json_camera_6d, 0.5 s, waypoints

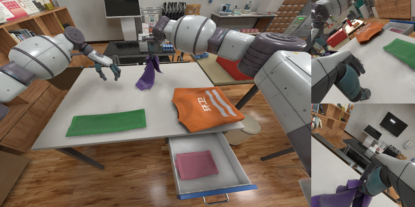R -28 -360 776, -5 52 85, -27 -83 49, 1, tips 21 46 154, 29 68 155, 5 67 155. L -297 -169 681, 1 66 75, -100 4 -3, 52, tips 22 -22 153, 30 -94 154, 6 -94 155. Base. Head -6 49. Camera 1349, 0 -66 -75
{"right": {"position": [-0.028, -0.360, 0.776], "rotation": [-0.963, 0.205, -0.178, -0.267, -0.831, 0.487], "gripper": 0.001, "thumb": [0.021, 0.046, 0.154], "index": [0.029, 0.068, 0.155], "middle": [0.005, 0.067, 0.155]}, "left": {"position": [-0.297, -0.169, 0.681], "rotation": [0.051, 0.751, -0.659, -0.999, 0.041, -0.030], "gripper": 0.052, "thumb": [0.022, -0.022, 0.153], "index": [0.030, -0.094, 0.154], "middle": [0.006, -0.094, 0.155]}, "base": [0.000, 0.000, 0.000], "head": [-0.098, 0.851]}

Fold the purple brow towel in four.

{"right": {"position": [-0.028, -0.360, 0.776], "rotation": [-0.963, 0.204, -0.178, -0.267, -0.831, 0.488], "gripper": 0.000, "thumb": [0.025, 0.077, 0.142], "index": [0.029, 0.050, 0.147], "middle": [0.006, 0.055, 0.150]}, "left": {"position": [-0.233, -0.153, 0.698], "rotation": [-0.134, 0.741, -0.658, -0.991, -0.081, 0.110], "gripper": 0.052, "thumb": [0.022, -0.022, 0.153], "index": [0.030, -0.095, 0.155], "middle": [0.006, -0.094, 0.154]}, "base": [-0.001, 0.000, 0.000], "head": [-0.099, 0.852]}
